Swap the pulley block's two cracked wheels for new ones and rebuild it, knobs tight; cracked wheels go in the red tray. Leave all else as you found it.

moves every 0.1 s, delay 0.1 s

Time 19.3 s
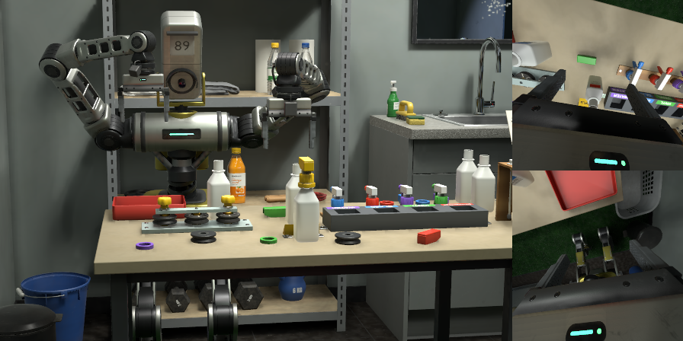C510 R421562821500600500400500490110e355521847 L520576785500600500599500510110e540539852

hold
R500498500 L500498500
R500493500e500492500 L500492500e500492500
R500485500e500484500 L500485500e500484500
R500479500e500479500 L500479500e500479500
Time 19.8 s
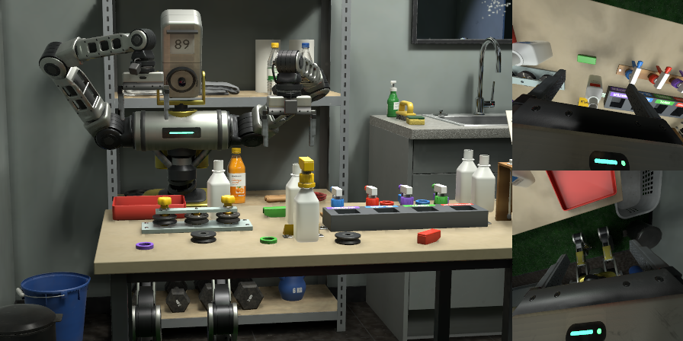C510 R421560821500600500400500490110e355520847 L520573785500600500599500510110e540538852

R500474500e501478500 L500475500e499478500
R500474500e501478500 L500474500e498477500
R500478500e500479500 L500478500e499479500
R500479500e500479500 L500479500e500480500
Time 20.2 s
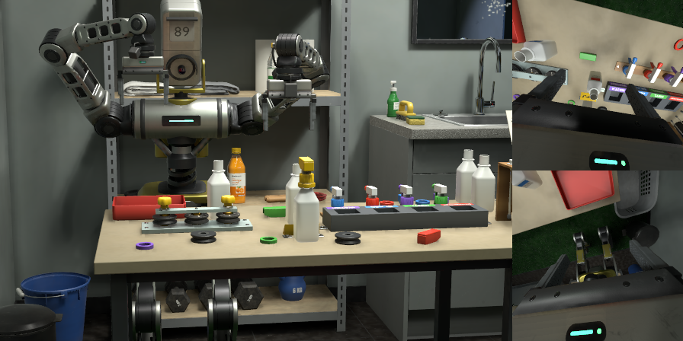C510 R421549821500600500400500490110e355510847 L520563785500600500599500510110e539528852

R500480500e500479500 L500480500e500480500
R500480500e500479500 L500479500e500479500
R500480500e500479500 L500480500e500479500
R500480500e500480500 L500480500e500480500
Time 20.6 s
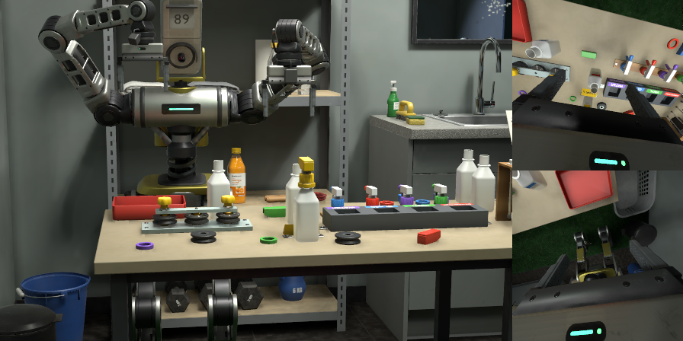C510 R421540821500600500401500490110e355501847 L520554785500600500599500510110e539519852

R500481500e500481500 L500481500e500481500
R500484500e499481499 L500484500e501482500
R500490500e498485499 L500490500e503485500
hold
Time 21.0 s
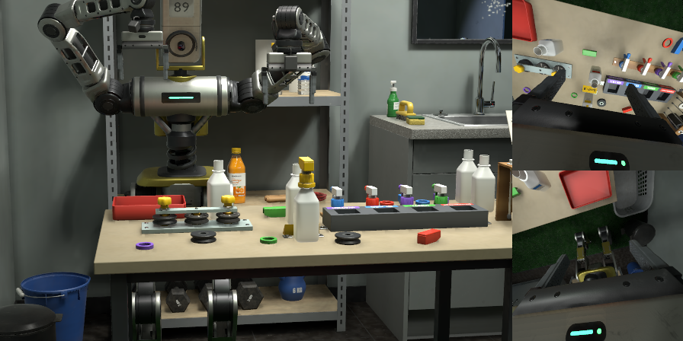C510 R421532821500600500401500490110e355493847 L520546785500600500599500510110e539511852

hold
hold
L500499500
hold
B500500502
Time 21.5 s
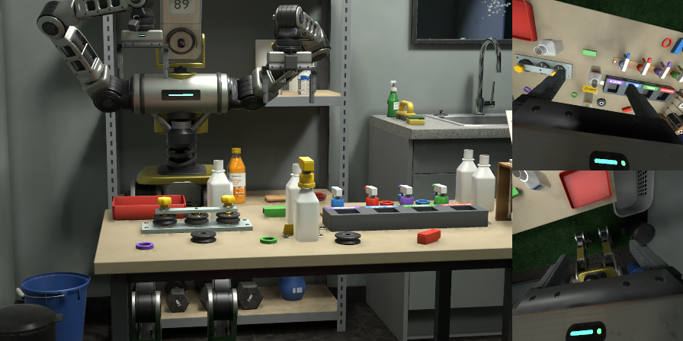C510 R421532821500600500400500490110e355491847 L520546785500600500599500510110e540509852

B500500508
B501500517
B501500528
L501500500 B501500538
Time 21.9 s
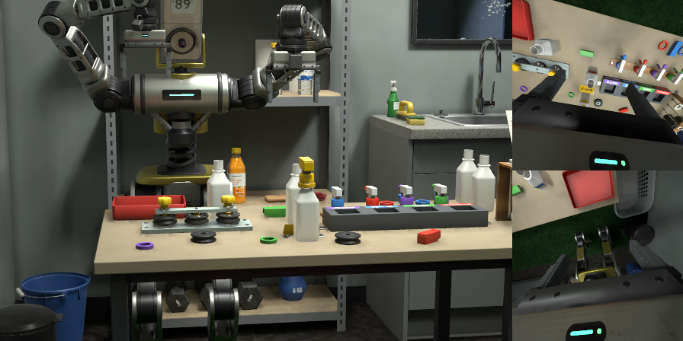C510 R423532820500600500401500487110e356491845 L524546788500600500599500514110e541509854

R501500500 L501500501 B502500546
L501500501 B502500554
L501500500 B502500561
B502500567
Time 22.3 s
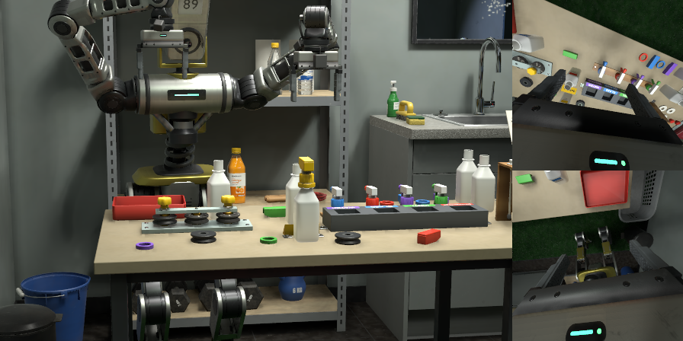C510 R436532818500600500404500472110e365491834 L541546801500600500596500528110e547509868

B503500572
B503500577
R501500500 B503500579
L500500501 B503501580
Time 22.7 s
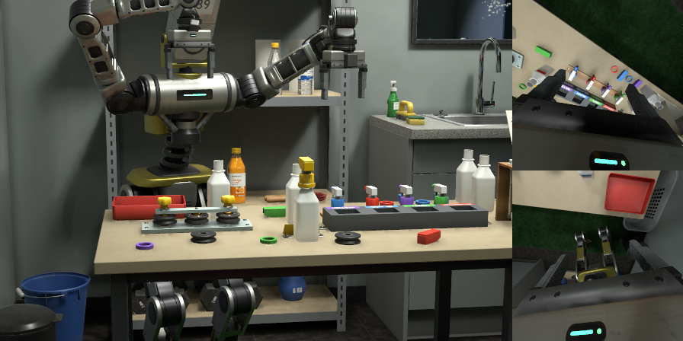C510 R456532819500600500413500451110e382491818 L561546825500600500587500549110e553509891

B503501580
B503500580
B503500577
B503500573
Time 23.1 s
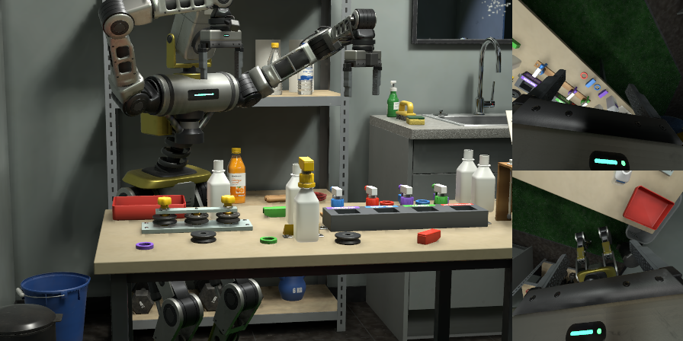C510 R477532824500600500427500432110e405491806 L577546856500600500573500568110e553509918

B502500568
B502500562
B502500555
L500500499 B502500548
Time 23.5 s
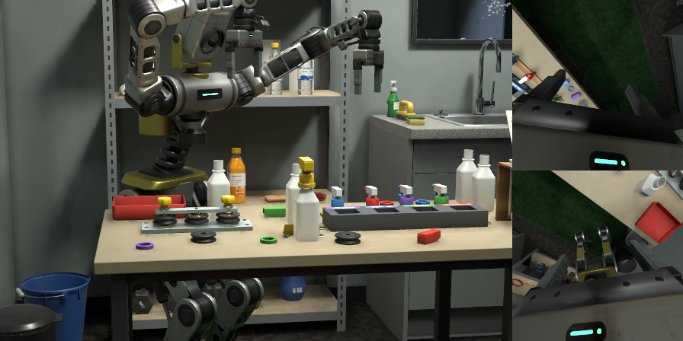C510 R492532833500600500442500419110e427491800 L584546884500600500558500582110e548509941

R499500499 B502500539
B501500530
L500500499 B501500520
B500500510
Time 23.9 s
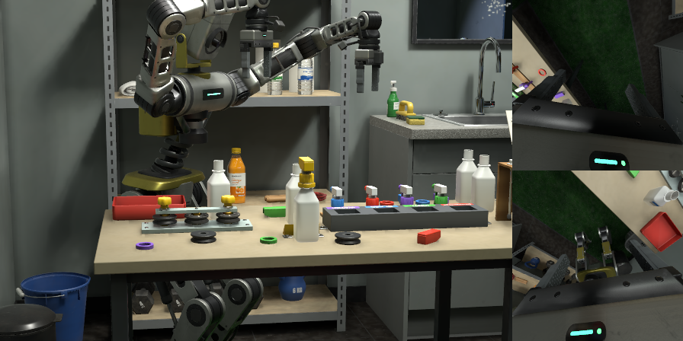C510 R499532838500600500451500413110e440491799 L586546899500600500548500587110e543509953

L500500498 B504500504
B513500503
B527500506
B540501509
